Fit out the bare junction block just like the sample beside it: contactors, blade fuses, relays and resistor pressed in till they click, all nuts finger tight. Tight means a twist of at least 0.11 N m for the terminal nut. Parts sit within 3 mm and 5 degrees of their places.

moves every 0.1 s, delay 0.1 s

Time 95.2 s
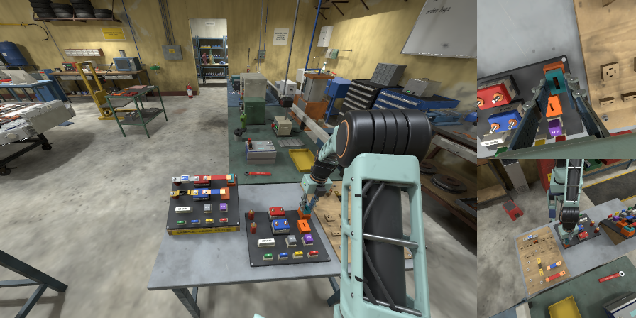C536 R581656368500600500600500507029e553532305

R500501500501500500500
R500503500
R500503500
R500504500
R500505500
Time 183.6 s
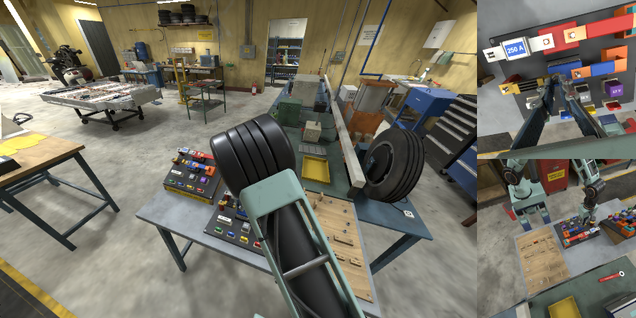C536 R502653366500600500594500466012e505533294

hold
R499500500500499500510
R499500500500499500507
hold
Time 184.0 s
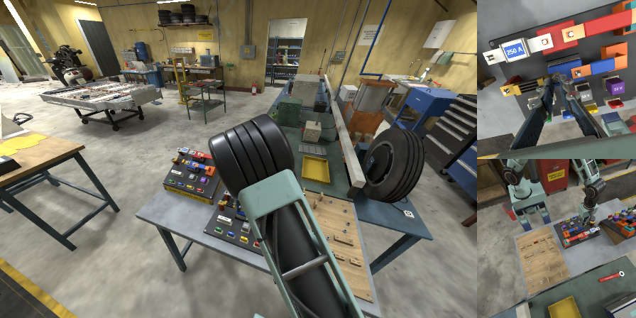C536 R502653366500600500594500465018e504533294

hold
hold
R500500500
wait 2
R501488500500498500500e500496495
R505477498500495500506e505489490
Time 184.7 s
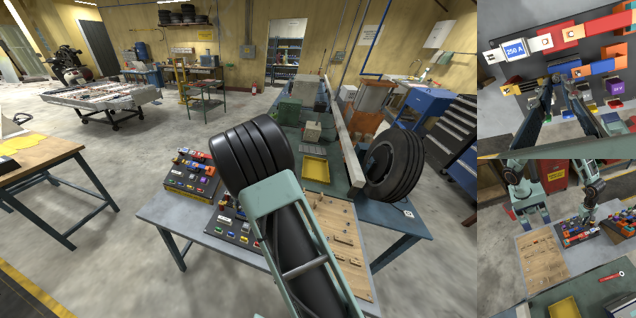C536 R502653366500600500594500466019e504532293

R522476493500485500500e517483490
R541482489500475500500e528480491
R551490486499471500500e532482493
R553497485499470500500e532485495
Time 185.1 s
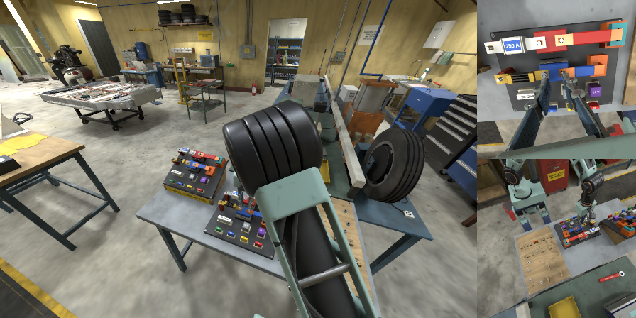C536 R514643363500600501600500492025e515524289

R553500485500470500500e531487496
R553500485500470500500
R553500485500470499500
R553500485499470499500
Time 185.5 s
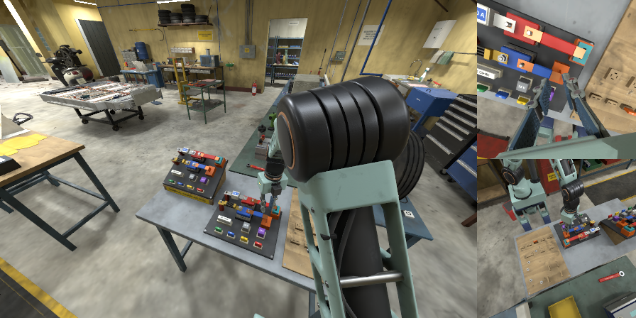C536 R537643356500600501593500537025e529519287

R552500485499470499500
R553500485500470500500
R553500485500470500500
R553500485500470500500
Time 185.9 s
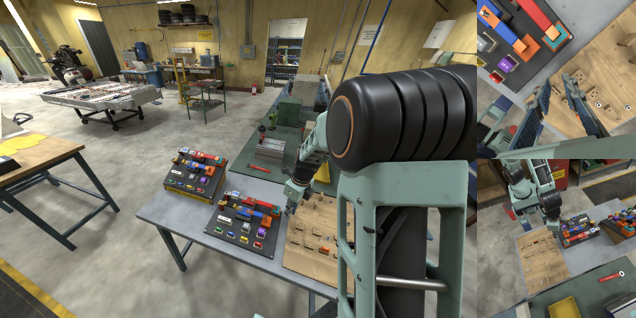C536 R557643350500600501572500570025e538517286

R552501485500470499500e522500499
R551503485500470499500
R550510485500469499500
R548519487500470500500
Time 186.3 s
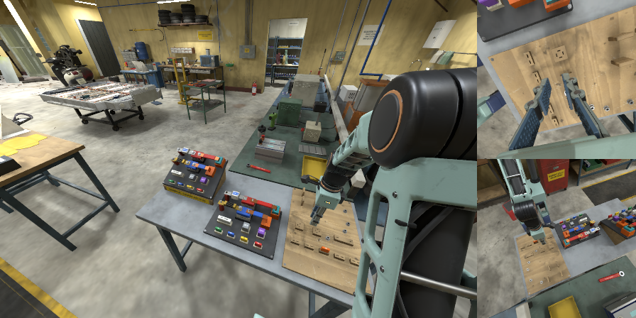C536 R580644344500600500534500594025e549517285

R537530490500472500500
R525536493500474499500
R512530497500481499500
R504520499500488499500
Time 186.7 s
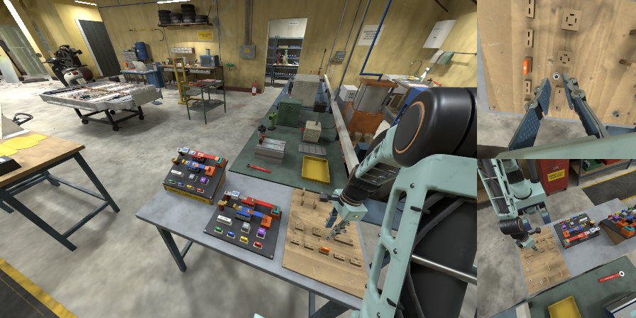C536 R597658339500600500488500599025e564524291

R500509500501494499500
R499503500
hold
hold
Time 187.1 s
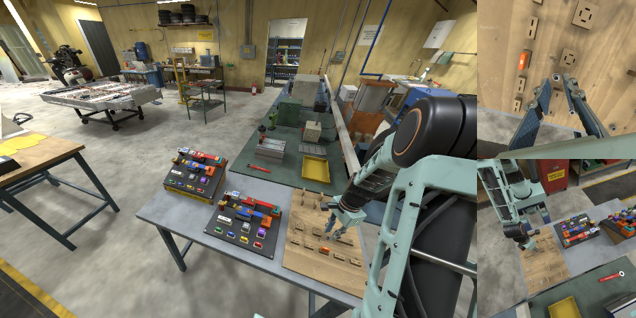C536 R598661339500600501480500598025e565524292

R500506500500503500500
R500512500500505500500
R500514500
R500511500500501500500
